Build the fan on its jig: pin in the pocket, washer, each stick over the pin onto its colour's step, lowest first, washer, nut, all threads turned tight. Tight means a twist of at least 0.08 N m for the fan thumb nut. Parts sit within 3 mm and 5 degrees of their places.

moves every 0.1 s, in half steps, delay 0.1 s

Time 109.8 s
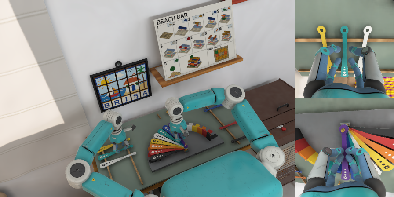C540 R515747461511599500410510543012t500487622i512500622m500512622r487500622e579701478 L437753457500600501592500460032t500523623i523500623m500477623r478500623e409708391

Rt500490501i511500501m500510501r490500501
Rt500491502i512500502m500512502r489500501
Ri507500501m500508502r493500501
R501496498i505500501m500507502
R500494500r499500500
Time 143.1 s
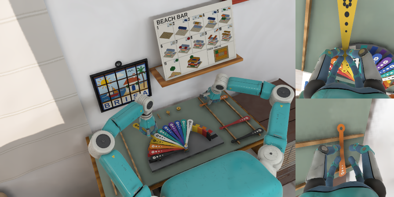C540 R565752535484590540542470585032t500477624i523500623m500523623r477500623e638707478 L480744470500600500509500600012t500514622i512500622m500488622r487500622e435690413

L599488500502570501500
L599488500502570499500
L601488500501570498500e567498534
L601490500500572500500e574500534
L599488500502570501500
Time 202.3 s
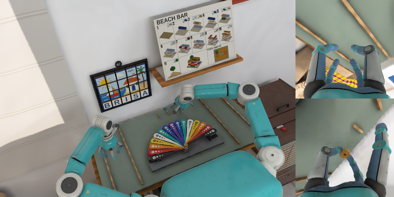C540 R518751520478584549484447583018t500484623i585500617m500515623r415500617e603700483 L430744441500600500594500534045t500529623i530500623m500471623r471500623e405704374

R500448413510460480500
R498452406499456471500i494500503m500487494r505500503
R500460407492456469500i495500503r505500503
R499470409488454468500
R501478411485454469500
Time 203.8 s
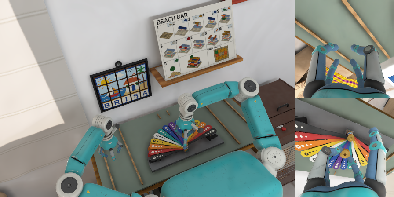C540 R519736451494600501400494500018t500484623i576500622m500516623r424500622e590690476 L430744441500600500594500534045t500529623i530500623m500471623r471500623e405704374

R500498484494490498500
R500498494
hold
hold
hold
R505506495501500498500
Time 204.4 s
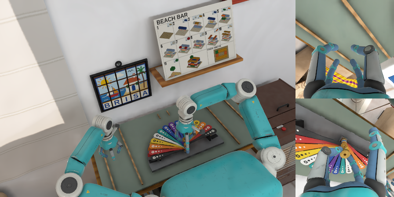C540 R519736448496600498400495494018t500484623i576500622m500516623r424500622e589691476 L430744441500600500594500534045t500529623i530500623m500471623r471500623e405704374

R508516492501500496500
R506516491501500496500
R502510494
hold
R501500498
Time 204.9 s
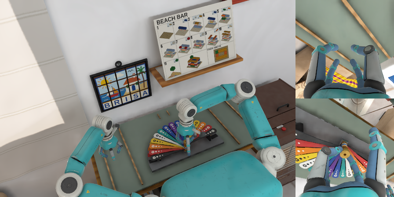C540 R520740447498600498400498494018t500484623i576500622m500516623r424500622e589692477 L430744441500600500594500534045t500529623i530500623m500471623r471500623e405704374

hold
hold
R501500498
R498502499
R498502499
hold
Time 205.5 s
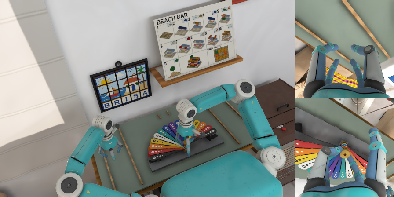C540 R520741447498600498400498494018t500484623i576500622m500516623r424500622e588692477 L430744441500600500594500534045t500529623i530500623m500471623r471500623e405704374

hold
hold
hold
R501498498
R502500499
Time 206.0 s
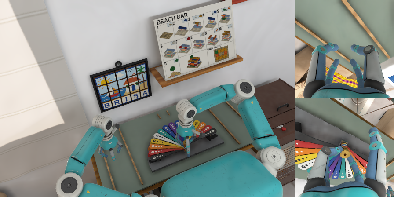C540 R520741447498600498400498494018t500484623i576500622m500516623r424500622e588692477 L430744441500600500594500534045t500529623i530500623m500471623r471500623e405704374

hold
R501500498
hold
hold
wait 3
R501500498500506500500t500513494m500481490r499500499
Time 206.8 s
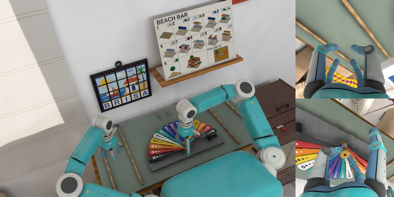C540 R520741447498600498400498494018t500484623i576500622m500516623r424500622e588693477 L430744441500600500594500534045t500529623i530500623m500471623r471500623e405704374

R501500498500518500500t500513493m500480489
R501500498500540500500t500514493e505484491
R501500498500566500500r501500500
R502500499500590500500
R502500499500608500500e508464477
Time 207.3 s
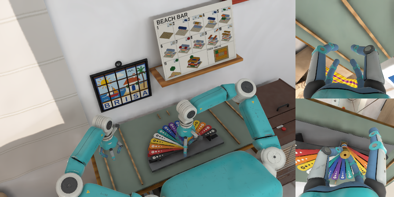C540 R520741447497600499405498531017t500485623i576500622m500516623r424500622e590688475 L430744441500600500594500534045t500529623i530500623m500471623r471500623e405704374

R502500499500616500500
R501500496500618500500e506460470
R501500496500618500500
R501500496500618500500e500462467
R501500496500616500500
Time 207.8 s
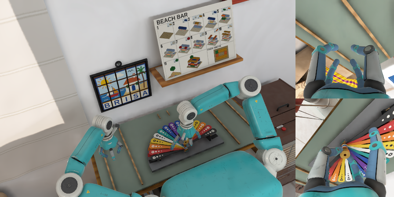C540 R520742447498600503482497598017t500485623i576500622m500516623r425500622e591678466 L430744441500600500594500534045t500529623i530500623m500471623r471500623e405704374

R501500496500616500500e497464464
R501500496498618501500
R499500496499618502500e492464459
R499500496500618500500
R499500496500618500500e489480470
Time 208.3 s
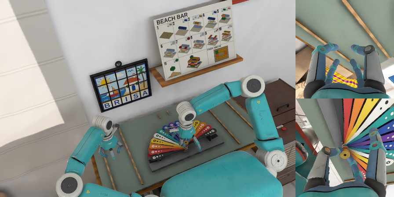C540 R520742447500600504578497562017t500485623i576500622m500516623r425500622e589668456 L430744441500600500594500534045t500529623i530500623m500471623r471500623e405704374

R499500498498616499500e492496490
R499500498498616499500e493498494
R499500498500618500500e495498497
R499500498500618500500e496500499
R498500499500618500500e498500499
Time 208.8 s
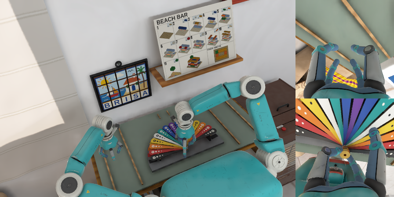C540 R520742447503600501592498460017t500485623i576500622m500516623r425500622e588667454 L430744441500600500594500534045t500529623i530500623m500471623r471500623e405704374

R500500500500618500500e498502501
R501500498500616500500e499502502
R501502498498616499500e501498498
R500500500498618499500e501496496
R501500498500618500500e502500501
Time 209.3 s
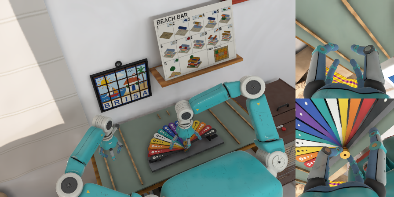C540 R520742447502600498507498400017t500485623i576500622m500516623r425500622e589667454 L430744441500600500594500534045t500529623i530500623m500471623r471500623e405704374

R502502499500618500500e503502503
R502502499498618499500
R501500498498616499500
R501500498498608499500
R501502498500570500500
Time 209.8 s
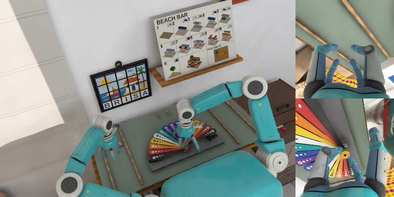C540 R520742447499600498416498446017t500485623i576500622m500516623r425500622e589663448 L430744441500600500594500534045t500529623i530500623m500471623r471500623e405704374

R501502498500526500500
hold
hold
Rt500510496m500483491
Rt500493503i499500500m500500501r501500500
Rt500473506i498500501m500526506r502500501
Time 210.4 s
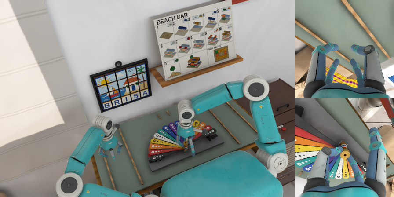C540 R520742447498600498406498465018t500484623i576500622m500515623r425500622e589662446 L430744441500600500594500534045t500529623i530500623m500471623r471500623e405704374

Rt500453503i497500501m500550502
Rt500452498m500546501r502500501
Rt500466497m500536496
Rt500480495m500521495
R501496498500500500500t500490496m500512496
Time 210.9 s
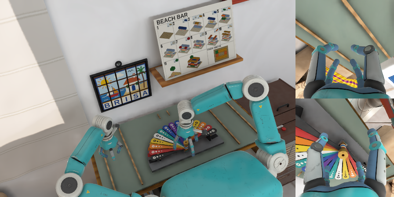C540 R520742447498600498406498465117t500434625i573500623m500564626r427500623e589662446 L430744441500600500594500534045t500529623i530500623m500471623r471500623e405704374

Rt500494498
Rt500508500i492500500m500495499r508500500
R501498498500496500500t500515500i488500500m500489499r513500500
R501498498500488500500t500513500i488500500m500489500r512500500
R501496498502474501500t500508499i489500499m500490499r511500499
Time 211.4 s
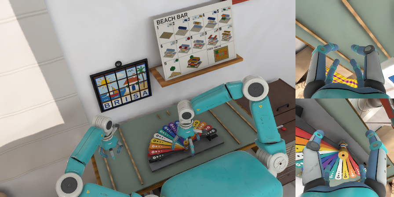C540 R520742447499600498407498463112t500438624i564500624m500564624r437500623e589663447 L430744441500600500594500534045t500529623i530500623m500471623r471500623e405704374

R501496498504452499500t500505500i489500500m500489500r512500500
R502498499504424499500t500505500i488500500m500489500r512500500
R502498499504404501500t500505500i488500500m500488500r513500500
R501496498502396501500t500506500i488500500m500488500r512500500
R501496498502394501500t500507500i488500500m500488500r512500500
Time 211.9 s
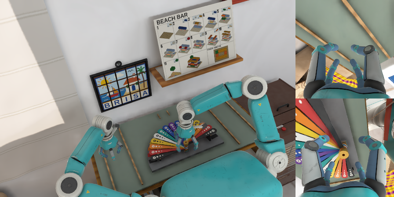C540 R520742447500600500448500415089t500446623i548500623m500549623r453500623e590667455 L430744441500600500594500534045t500529623i530500623m500471623r471500623e405704374

R500498500502394501500t500508500i488500500m500488500r512500500
R502498501500394500500t500509500i488500500m500488500r512500500
R500498500500394500500t500509500i488500500m500488500r512500500
R501498498502394501500t500512500i488500500m500488500r512500500
R501498498502394501500t500512500i489500500m500489500r507500500
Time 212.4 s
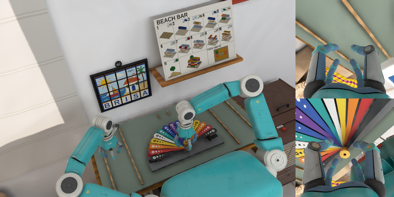C540 R520742447500600500544500410060t500459623i531500623m500532623r470500623e590677465 L430744441500600500594500534045t500529623i530500623m500471623r471500623e405704374

R501496498500394500500t500512500i494500500m500494500r505500500
R500498500500394500500t500512500i496500500m500495500r504500500e496528522
R502498501502394501500t500503499i495500498m500495498r505500499
R502498499502394501500t500506498i489500496m500488496r512500496
R501498498500396500500t500502500i499500500m500499500r501500500
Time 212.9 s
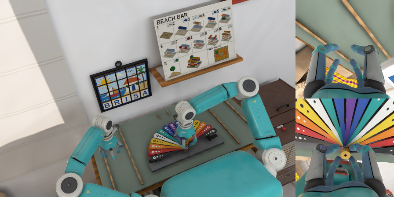C540 R520742447500600501599500487035t500473623i522500623m500522623r478500623e589685472 L430744441500600500594500534045t500529623i530500623m500471623r471500623e405704374

R501498498500396500500t500507499i494500498m500494498r505500498
R501496498500394500500t500510497i490500496m500490496r510500496
R501498498500392500500t500513495i484500492m500484492r516500492e492526514
R500498500502394501500t500498501i506500502m500506502r494500502
R501498498502394501500t500495503i508500503m500509503r492500503
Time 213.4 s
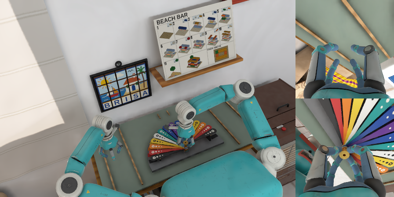C540 R520742447500600500565500576019t500482621i516500621m500515621r484500621e587693477 L430744441500600500594500534045t500529623i530500623m500471623r471500623e405704374

R501498498500394500500t500494503i509500503m500510503r491500503
R501498498500394500500t500497502i505500502m500506502r495500502
R501496498502394501500t500499500i501500500m500501500r499500500
R501498498502394499500t500501500i499500500r501500500e489528510
R500498500501394498500t500501499i498500499r502500499
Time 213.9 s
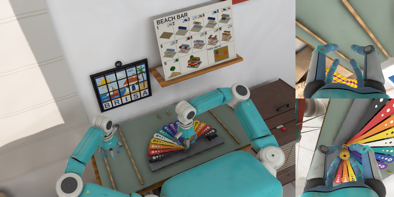C540 R520742447500600500472499596033t500477624i524500624m500524624r476500624e584702480 L430744441500600500594500534045t500529623i530500623m500471623r471500623e405704374

R500498500500394500500m500499500e497510503
R501498498500394500500e502500501
R501496496502394501500e502494499
R501496498500394500500e500500500
R502496499500392500500
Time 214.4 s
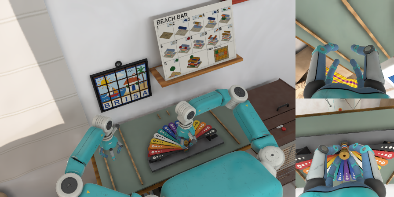C540 R520742447500600500404500529032t500478623i522500623m500523623r478500623e583703481 L429744441500600500594500534045t500529623i530500623m500471623r471500623e405704374

R501498498500412500500
R500500500502456501500
R501498498502488501500
hold
hold
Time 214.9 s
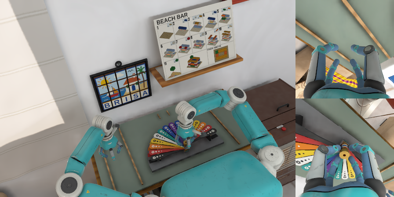C540 R520742447500600500402500479031t500478623i522500623m500523623r478500623e582706482 L430744441500600500594500534045t500529623i530500623m500471623r471500623e405704374

R500496500500508500500t500504500i495500500m500495500r504500500
R500496500500518500500
R500496500500540500500t500504500i495500500m500494500r504500500e503484495
R501496498500566500500t500504500i495500500m500494500r505500500
R501496498500592500500t500504500i495500500m500494500r505500500
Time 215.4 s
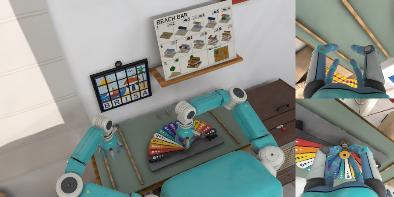C540 R520742447500600501400500501023t500482623i518500623m500518623r481500623e583704481 L430744441500600500594500534045t500529623i530500623m500471623r471500623e405704374

R501498498498608499500t500501500i497500500m500499500e511470490
R501498498500616500500t500502499i496500498m500495498r503500499
R501498498500620500500t500506497i491500495m500490495r508500496
R501498498499620502500t500510495i486500492m500485492r513500493e512468487
R501498498499618502500
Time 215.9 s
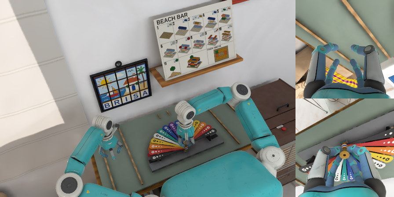C540 R520742447501600500450500587020t500483623i516500623m500516624r483500623e586695478 L430744441500600500594500534045t500529623i530500623m500471623r471500623e405704374

R501496496500618500500e511464482
R501496498500620500500
R501496498500620500500e510462478
R501496498499618502500
R499496496499618502500
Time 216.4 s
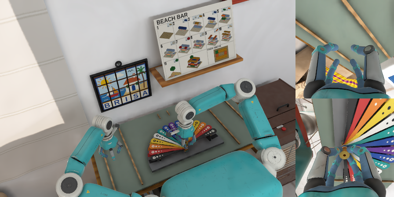C540 R520742447500600500556499583019t500483623i516500623m500515623r484500623e589686472 L430744441500600500594500534045t500529623i530500623m500471623r471500623e405704374

R501496496500620500500e505462472
R501496498500620500500
R499496498500620500500
R501498498499620502500e503464466
R501498498500618500500
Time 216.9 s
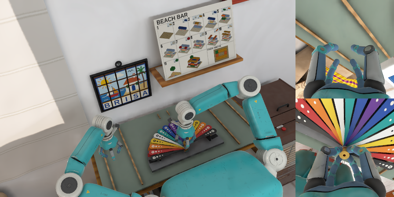C540 R520742447500600500599500486018t500483623i516500623m500515623r484500623e590676464 L430744441500600500594500534045t500529623i530500623m500471623r471500623e405704374

R501496496500618500500
R499496498500618500500e497464458
R499498498500618500500
R501496496500620500500
R501496496500620500500e499486481
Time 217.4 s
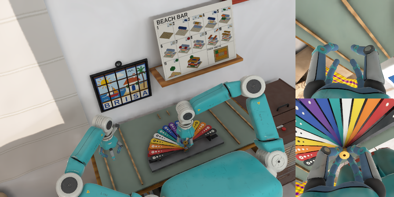C540 R520742447500600500532500405018t500483623i516500623m500515623r484500623e589667453 L430744441500600500594500534045t500529623i530500623m500471623r471500623e405704374

R501498498500620500500e499498498
R500498500500618500500i488499495m500487494e499496496
R501498498500618500500
R501498496500620500500
R501498496498612499500
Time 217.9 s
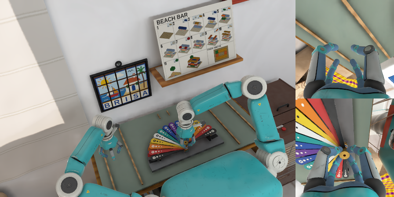C540 R520742447500600501429500430019t500483623i516500623m500515623r484500623e588663448 L430744441500600500594500534045t500529623i530500623m500471623r471500623e405704374

R501498498498570499500
R501498498500524500500
hold
hold
R501498498500500500500
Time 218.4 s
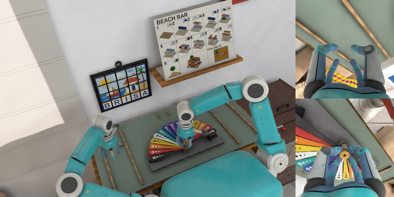C540 R520742447500600500406500465019t500484623i516500623m500515623r484500623e587661444 L430744441500600500594500534045t500529623i530500623m500471623r471500623e405704374

Rt500506497i490499495m500490495r509499495
R501498498500498500500t500502499i497500499m500496499r503500499
R501498498500492500500t500499500i501500500m500501500r499500500
R501496498500480500500t500498500i502500500m500502500r498500500
R501498498500462500500t500497500i503500500m500503500r497500500
R500498500500430500500t500496500i504500500m500504500r497500500
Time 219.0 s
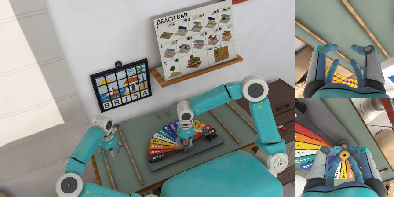C540 R520742447500600500413500451023t500481623i518500623m500517624r482500623e588662446 L430744441500600500594500534045t500529623i530500623m500471623r471500623e405704374

R500498500500402500500t500497500m500503500r497500500e511536561
R502496501501390502500t500499500
R502498501501388502500i502500500m500503500
R501496498502388501500
R500498500500386500500
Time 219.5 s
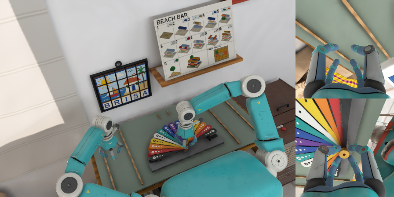C540 R520742447500600501494501400029t500479623i522500623m500522624r479500623e590672460 L430744441500600500594500534045t500529623i530500623m500471623r471500623e405704374

R500498500500386500500t500499500r499500500
R500498500500386500500
R501496498502386501500
R502498499502386501500
R502498499500386500500e496532524
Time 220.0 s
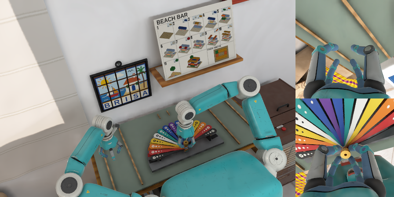C540 R520742447500600500585500447031t500478623i522500623m500523624r478500623e589682470 L430744441500600500594500534045t500529623i530500623m500471623r471500623e405704374

R501498498500386500500
R501498498502386501500
R500498500502386501500
R501498498500386500500
R501498498501386498500e493520511
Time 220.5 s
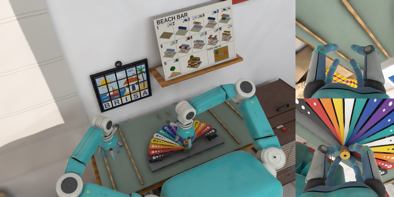C540 R520742447500600500588500548031t500478623i522500623m500523624r478500623e587691476 L430744441500600500594500534045t500529623i530500623m500471623r471500623e405704374

R501498498502386501500
R501496498500386500500
R502498501500386500500e492530514
R500498500500386500500
R501498498502386501500
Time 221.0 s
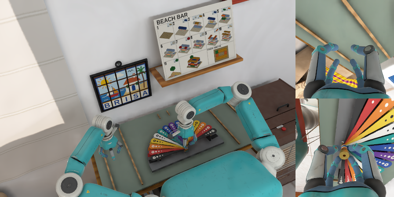C540 R520742447500600500500500600031t500478623i522500623m500523624r478500623e585698479 L430744441500600500594500534045t500529623i530500623m500471623r471500623e405704374

R501498498502386501500
R501498498500386500500
R501498498501386498500e493516504
R501498498502386499500e501494498
R501496498502386501500e502494499
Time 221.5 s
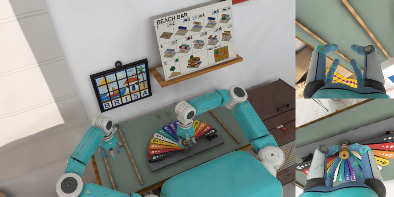C540 R520742447500600500412500548031t500478623i522500623m500523624r478500623e583704481 L430744441500600500594500534045t500529623i530500623m500471623r471500623e405704374

R501496498500386500500
R500498500500394500500
R501498498500432500500
hold
hold
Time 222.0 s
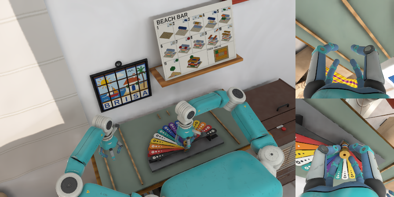C540 R520742447500600500402500478031t500478623i522500623m500523624r478500623e582708482 L430744441500600500594500534045t500529623i530500623m500471623r471500623e405704374

hold
R501498498500506500500t500504500i495500499m500495499r503500500
R502496499500518500500i494500499m500494499r504500500
R502496499500542500500t500504500
R501496498500566500500t500504500i495500500m500495500r504500500e512476495
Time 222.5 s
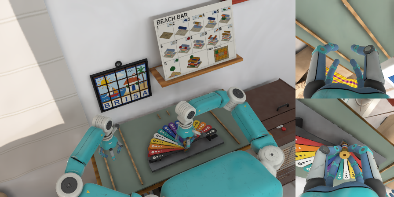C540 R520742447500600500400500494024t500481623i518500623m500518623r481500623e582707482 L430744441500600500594500534045t500529623i530500623m500471623r471500623e405704374

R501498498500590500500t500505500i496500500m500495500r504500500
R501498498500608500500t500503500i501500500m500495500r505500500
R501498498500616500500t500502499i497500499m500497498r503500499
R500498500500620500500t500505497i492500496m500492495r508500496e512464487
R501498498500620500500t500506496i489500495m500490494r509500495
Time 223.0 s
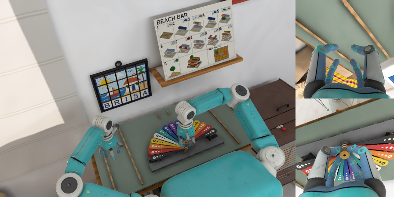C540 R520742447500600500439500579020t500483623i516500623m500516623r483500623e585698479 L430744441500600500594500534045t500529623i530500623m500471623r471500623e405704374

R501496498499620502500m500491496r508500496
R501496498499618502500i491500496e512466485
R501496498500618500500
R501496496500620500500
R501496498499620502500e510464478
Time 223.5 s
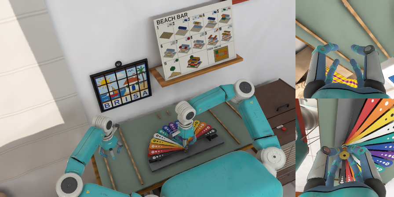C540 R520742447500600501545499589019t500483622i516500623m500516623r483500623e588689475 L430744441500600500594500534045t500529623i530500623m500471623r471500623e405704374

R501496498499620502500
R501496496500620500500
R501496496498618499500e505462472
R501496498498618499500
R501496498500620500500
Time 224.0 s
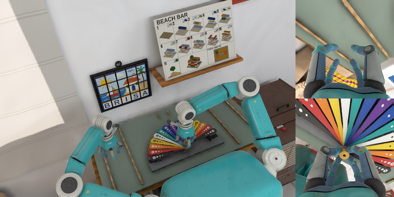C540 R520742447500600500600500500019t500483622i516500623m500516623r483500623e590679468 L430744441500600500594500534045t500529623i530500623m500471623r471500623e405704374

R499496498500620500500e501464465
R499496496500618500500
R501496496500618500500
R501498496500620500500e499464458
R501498498500620500500
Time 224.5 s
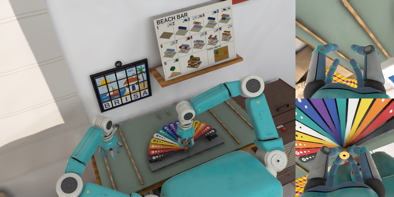C540 R520742447500600500543500410019t500483622i516500623m500516623r483500623e590670458 L430744441500600500594500534045t500529623i530500623m500471623r471500623e405704374

R499498498500618500500e494476467
R501498498500618500500t500506498i491500496m501491496r509500496e496490484
R501496498500620500500i490500496e500496494
R501496498500620500500i490500495m501490495e499494489
R501498498500618500500m501490495
